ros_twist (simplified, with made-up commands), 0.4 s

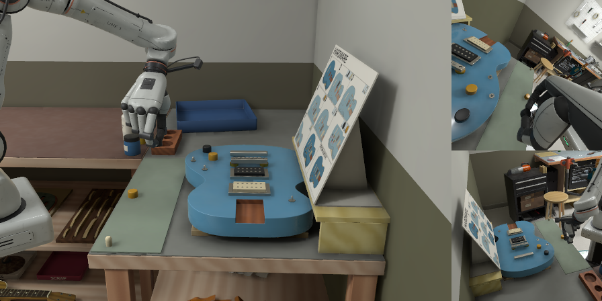R 480 -82 96, 1 1 -100, -73 -68 -1, 8, tips 24 45 154, 26 85 156, 9 64 89, -14 60 80, -31 60 72. Base. Camera -5 -1145 512, 52 78 -35, 83 -56 0

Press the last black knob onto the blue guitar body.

twist: {linear: {x: 0.128, y: -0.159, z: 0.012}, angular: {x: -0.02, y: 0.01, z: 0.34}}
gripper: {position: 0.000}
thumb: {thumb_x: 0.000, thumb_y: 0.000, thumb_z: 0.000}
index: {index_x: 0.000, index_y: 0.000, index_z: 0.000}
middle: {middle_x: 0.000, middle_y: 0.000, middle_z: 0.000}
ring: {ring_x: 0.000, ring_y: 0.000, ring_z: 0.000}
little: {little_x: 0.000, little_y: 0.000, little_z: 0.000}
cmd_vel: {linear: {x: 0.000, y: 0.000}, angular: {z: 0.000}}
